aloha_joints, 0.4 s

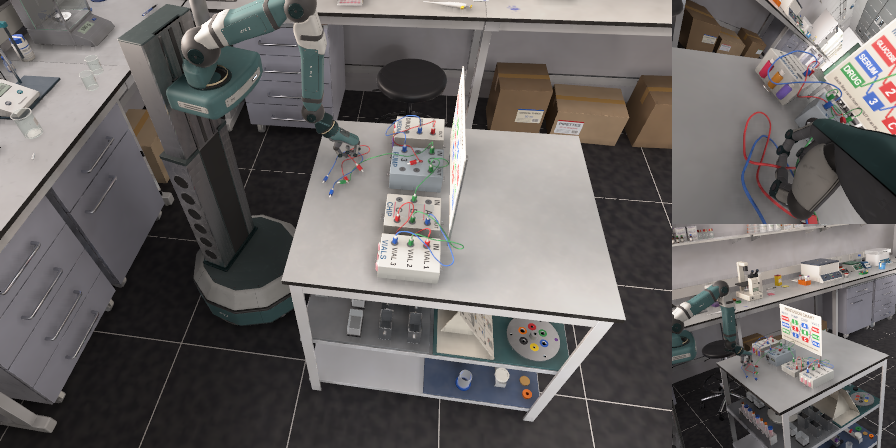R joints -18 60 124 -42 -7, 472 142 25, 3 -7 -100, 92 39 0, 0, tips 18 37 106, 23 48 107, 7 45 63. Torso joints 822. Base. Camera 1007 -1030 1173, -30 58 -76, 91 41 -5
[-0.306, 1.055, 2.166, -0.726, -0.119, 0.00, 0.018, 0.037, 0.106, 0.023, 0.048, 0.107, 0.007, 0.045, 0.063, 0.822, 0.000, 0.000, 0.000]

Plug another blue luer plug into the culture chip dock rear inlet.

[-0.341, 1.093, 2.152, -0.749, -0.117, 0.01, 0.019, 0.042, 0.104, 0.021, 0.044, 0.104, 0.007, 0.044, 0.063, 0.822, 0.000, 0.000, 0.000]
